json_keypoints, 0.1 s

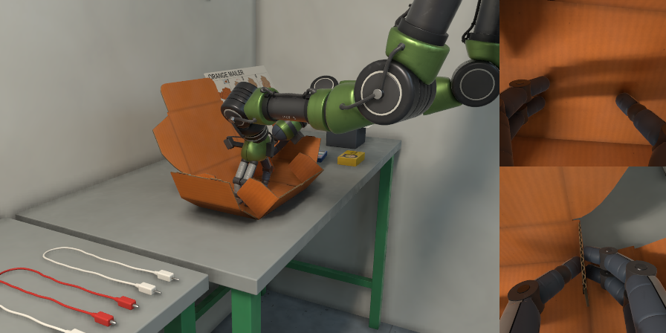R 601 -106 70, 67 -3 -74, -4 -100 0, 0, tips 0 -7 145, 12 7 146, -12 8 147. L 543 40 18, 7 0 -100, -4 -100 0, 73, tips 0 45 145, 12 -43 146, -12 -48 145. Base. Camera 39 954 387, 47 -84 -28, -87 -49 -1
{"right": {"points": [520.5, -103.4, 158.8, 601.5, -96.5, 70.0, 600.8, -116.5, 70.0], "thumb": [0.0, -6.7, 144.5], "index": [11.5, 7.1, 145.6], "middle": [-11.5, 7.7, 146.6]}, "left": {"points": [534.3, 40.0, 138.2, 540.7, -6.3, 18.3, 544.7, 86.8, 18.7], "thumb": [0.0, 44.8, 144.5], "index": [11.5, -43.0, 146.2], "middle": [-11.5, -48.0, 144.8]}, "base": [0.0, 0.0, 0.000]}

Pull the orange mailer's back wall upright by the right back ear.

{"right": {"points": [501.5, -103.5, 137.7, 581.5, -96.2, 48.0, 580.8, -116.2, 48.0], "thumb": [0.0, 12.7, 133.1], "index": [11.5, -8.9, 138.1], "middle": [-11.5, -9.2, 137.6]}, "left": {"points": [531.7, 40.1, 120.4, 538.0, -2.7, -0.3, 542.4, 87.6, 1.8], "thumb": [0.0, 44.4, 145.7], "index": [11.5, -43.1, 146.5], "middle": [-11.5, -42.7, 146.3]}, "base": [-0.1, 0.0, 0.000]}
